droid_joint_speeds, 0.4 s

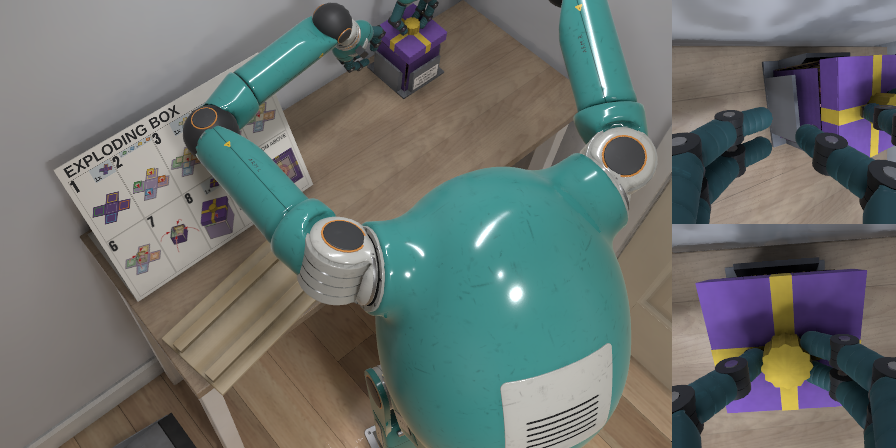R joints 133 46 -109 63 117 -78 111, 647 -149 925, 6 -5 -100, 30 -95 7, 23, tips 0 -20 145, 12 19 146, -12 20 147. L joints 104 47 -63 94 -104 63 -6, 610 -33 919, 36 -46 -81, 12 -84 53, 15, tips 0 17 145, 12 -16 147, -12 -16 147. Torso joints 387. Base. Camera -392 416 2021, 49 -18 -85, -36 -93 0

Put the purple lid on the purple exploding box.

[0.06, 0.03, -0.11, 0.14, 0.00, 0.13, 0.07, 0.94, 0.000, 0.000, 0.000, 0.000, 0.000, 0.000, 0.000, 0.000, 0.000, 0.01, 0.00, 0.00, 0.00, 0.00, 0.00, 0.00, 0.87, 0.000, 0.000, 0.000, 0.000, 0.000, 0.000, 0.000, 0.000, 0.000, -0.002, 0.000, 0.000, 0.000]
